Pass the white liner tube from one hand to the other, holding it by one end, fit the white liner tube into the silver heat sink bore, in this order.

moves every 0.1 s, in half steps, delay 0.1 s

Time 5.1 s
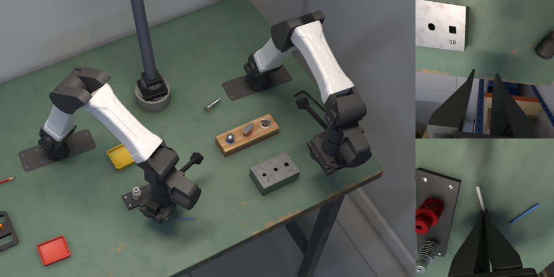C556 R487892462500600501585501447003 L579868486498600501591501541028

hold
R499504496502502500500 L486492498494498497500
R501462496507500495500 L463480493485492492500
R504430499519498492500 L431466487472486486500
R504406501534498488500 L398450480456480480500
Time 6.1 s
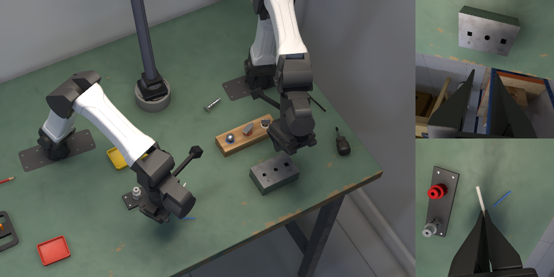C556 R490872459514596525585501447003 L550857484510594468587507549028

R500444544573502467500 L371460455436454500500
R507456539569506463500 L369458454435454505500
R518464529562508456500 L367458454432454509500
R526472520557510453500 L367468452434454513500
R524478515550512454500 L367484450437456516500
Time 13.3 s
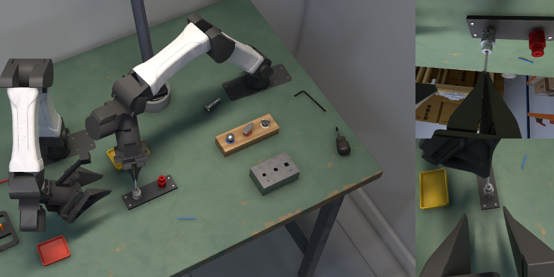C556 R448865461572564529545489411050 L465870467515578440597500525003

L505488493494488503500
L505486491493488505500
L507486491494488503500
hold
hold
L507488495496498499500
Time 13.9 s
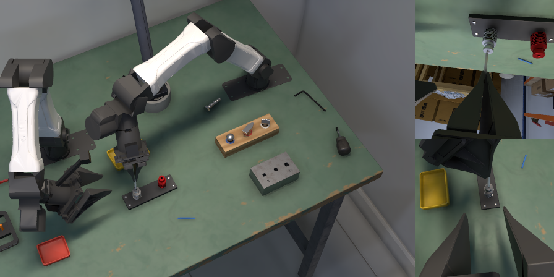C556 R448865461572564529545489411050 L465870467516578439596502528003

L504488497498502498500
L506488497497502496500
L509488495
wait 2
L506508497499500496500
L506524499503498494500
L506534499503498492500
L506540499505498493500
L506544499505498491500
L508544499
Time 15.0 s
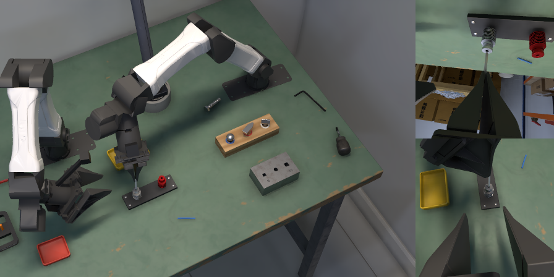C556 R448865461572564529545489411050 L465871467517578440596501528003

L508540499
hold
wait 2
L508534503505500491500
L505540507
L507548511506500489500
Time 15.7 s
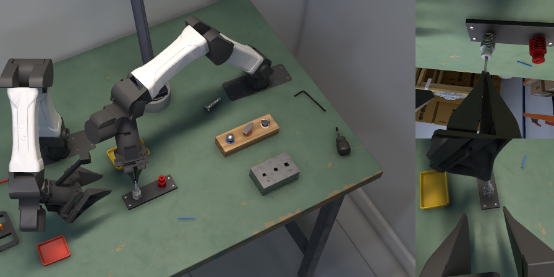C556 R448865461572564529545489411050 L465873467517578440596500528003

L509554511508500489500
L511564511
L512572514510500489500
L514580516511500489500
L516584518
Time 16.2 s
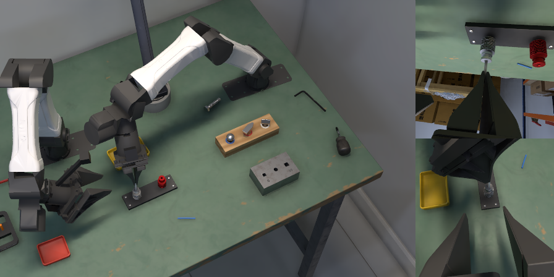C556 R448865461572564529545489411050 L464876467518578440596499527003

L516582518514500488500
L515580520
L515574522516502488500
L515570520
L511542510509500495500
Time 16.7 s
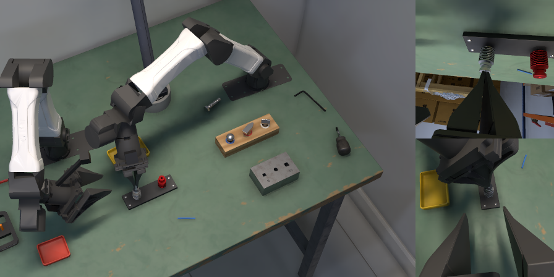C556 R448865461572564529545489411050 L465879467518577439596499528003

L506514499504498501500
L504506499502498502500
L504506499
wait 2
L503472506498498502537
L506438515494498503500
L514420534496496501500
L523406552496496499500
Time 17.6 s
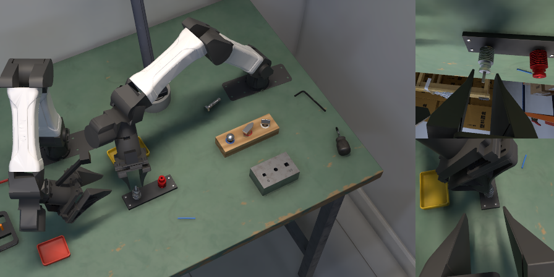C556 R448865461572564529545489411050 L465878468519577439596498528040

L528396564
L531402571
L534426565
L535454553
L530478534
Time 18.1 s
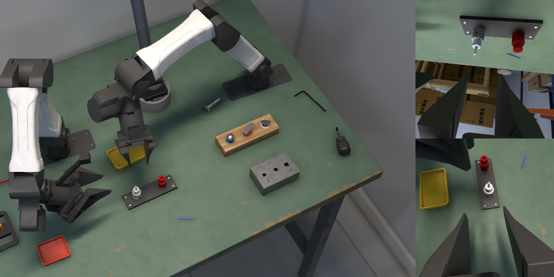C556 R448865461572564529545489411050 L468863478517576438596501528040

hold
hold
hold
hold
hold
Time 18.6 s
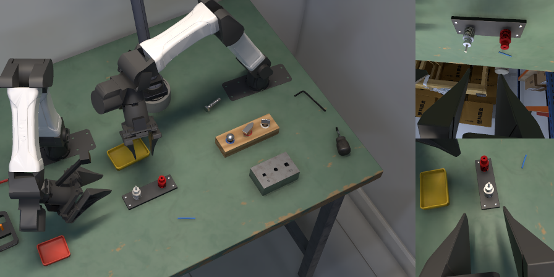C556 R448865461572564529545489411050 L470863480519577439596499529040

L509488505
hold
hold
hold
hold
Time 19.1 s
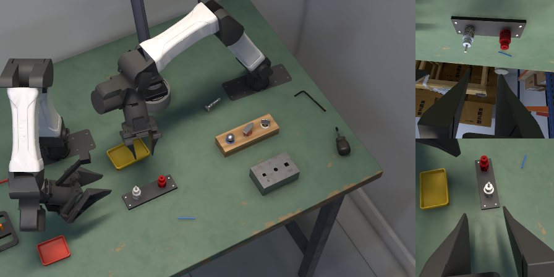C556 R448865461572564529545489411050 L470863480519577439596499529040

hold
hold
hold
hold
hold
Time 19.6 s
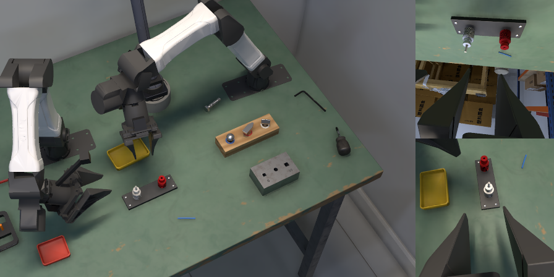C556 R448865461572564529545489411050 L470863480519577439596499529040

done
